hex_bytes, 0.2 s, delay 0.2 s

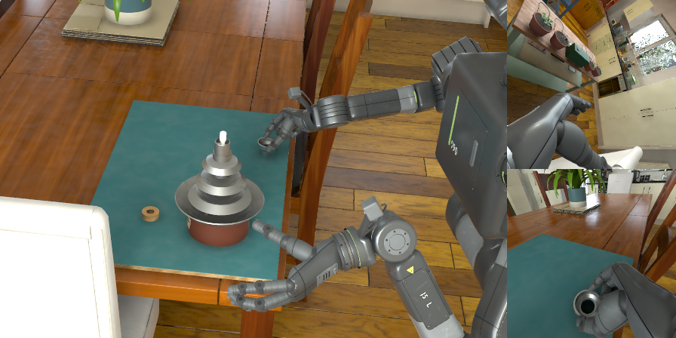R 113 1141 1848, -61 79 -6, -11 0 99, 30, tips 15 13 124, 15 72 125, 6 44 72, -10 40 64, -21 39 57. L 44 827 992, -95 1 31, 28 -40 87, 96, tips 15 12 123, 21 -106 124, 4 -106 125, -13 -107 122, -28 -104 102. Base. Camera 1958, 4 55 83, 100 -6 0

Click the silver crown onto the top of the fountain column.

8BA7FB7118268017D7D908008008008008008008008007EA8017FF7ED7F68007F3800800800800800800000800800800800800800800800800800800800800800800800800800
